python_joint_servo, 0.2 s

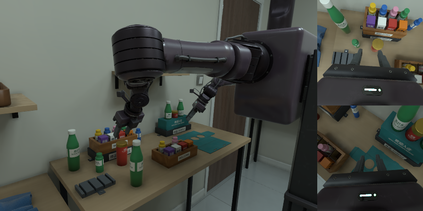R joints 62 61 -74 108 -49 -14 -98, 537 -164 145, 42 39 -82, 68 -73 0, 33. L joints 102 85 -116 124 -49 -27 -58, 489 336 175, 56 2 -83, 4 -100 1, 46. Torso joints 824. Base. Camera -181 748 458, 72 -66 -20, -67 -74 3
right.servo_j([1.074, 1.070, -1.289, 1.892, -0.858, -0.236, -1.702])
right.gripper.move(0.033)
left.servo_j([1.787, 1.475, -2.023, 2.159, -0.857, -0.471, -1.009])
left.gripper.move(0.046)
torso.move(0.824)
base.move(0.000, 0.000, 0.000)

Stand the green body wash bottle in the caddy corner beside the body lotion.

left.servo_j([1.767, 1.477, -2.010, 2.108, -0.892, -0.512, -0.910])
